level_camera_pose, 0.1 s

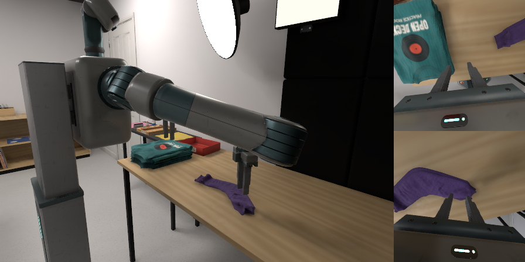R 188 429 829, 0 100 1, 24 1 -97, 40. L -157 314 1221, 0 100 0, 65 0 -76, 51. Base. Camera 512, 0 22 97, 100 0 0
R547607457500600501524501403040 L461578555500600500565500424051 B500500500

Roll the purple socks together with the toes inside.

R551608451501600500517500402040
